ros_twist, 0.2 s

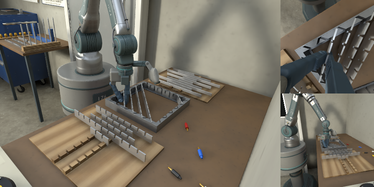R 424 -81 846, 1 1 -100, 65 76 1, 3. Base. Camera 954 -575 1273, -59 66 -47, 72 69 6

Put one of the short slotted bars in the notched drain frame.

twist: {linear: {x: -0.001, y: 0.001, z: -0.012}, angular: {x: 0.00, y: 0.00, z: 0.00}}
gripper: {position: 0.000}
cmd_vel: {linear: {x: 0.000, y: 0.000}, angular: {z: 0.00}}
